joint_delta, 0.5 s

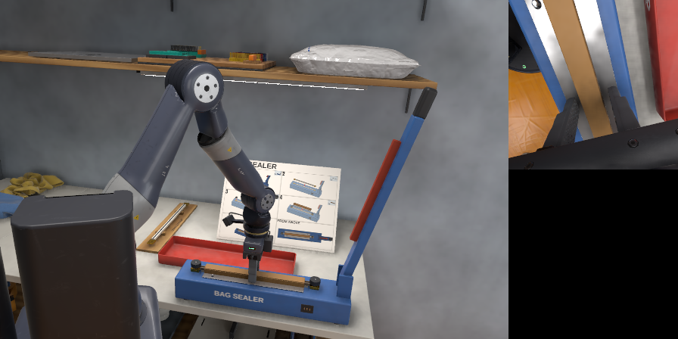R joints 70 40 102 0 38 47, 195 -368 88, 0 0 -100, 89 -46 0, 39. Torso joints 542. Base. Camera -655 -75 685, 90 -30 -32, -30 -95 5

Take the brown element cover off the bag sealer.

R500500500500501500461 B500500500
